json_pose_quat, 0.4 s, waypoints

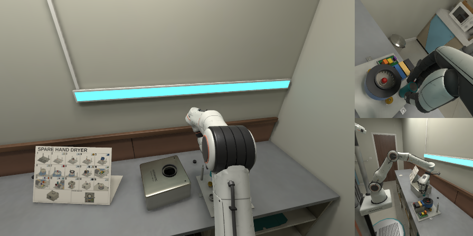R 535 -186 177, 1 0 -100, -92 -40 -1, 19, tips 22 47 176, 33 88 178, 8 86 178, -14 61 80, -31 59 72. Base. Camera 30 134 776, 86 -21 -47, -24 -97 0
{"arm": {"position": [0.535, -0.186, 0.177], "rotation": [0.000, -0.838, 0.546, -0.004], "gripper": 0.019, "thumb": [0.022, 0.047, 0.176], "index": [0.033, 0.088, 0.178], "middle": [0.008, 0.086, 0.178], "ring": [-0.014, 0.061, 0.080], "little": [-0.031, 0.059, 0.072]}, "base": [0.000, 0.000, 0.000]}

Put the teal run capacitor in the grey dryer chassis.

{"arm": {"position": [0.482, -0.172, 0.117], "rotation": [-0.002, -0.782, 0.623, 0.002], "gripper": 0.004, "thumb": [0.025, 0.086, 0.160], "index": [0.030, 0.068, 0.171], "middle": [0.008, 0.068, 0.169], "ring": [-0.015, 0.061, 0.080], "little": [-0.030, 0.059, 0.074]}, "base": [0.000, -0.001, 0.000]}
